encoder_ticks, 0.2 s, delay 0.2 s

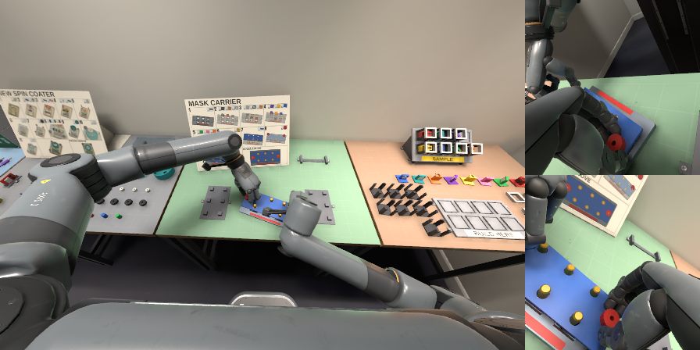R joints 8 37 -57 129 -10 -93 79, 418 -97 44, 0 1 -100, 97 -26 0, 21, tips 17 29 123, 25 67 125, 6 67 125, -13 42 57. L joints 60 48 -71 94 111 -71 -83, 481 69 44, 1 -1 -100, 66 76 0, 19, tips 18 -30 123, 25 -67 124, 6 -65 124, -13 -40 58. Torso joints 721. Base. Camera 127 2 619, 62 2 -78, 3 -100 0
2142,2468,1400,3513,1935,990,2949,21,17,29,123,25,67,125,6,67,125,-13,42,57,2736,2594,1238,3123,3316,1241,1104,19,18,-30,123,25,-67,124,6,-65,124,-13,-40,58,721,0,0,2048

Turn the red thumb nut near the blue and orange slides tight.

2144,2455,1399,3505,1927,971,2959,29,17,25,123,25,72,125,6,72,125,-13,42,57,2739,2586,1237,3116,3316,1226,1092,29,17,-24,123,25,-72,124,6,-72,124,-13,-40,61,721,0,0,2048
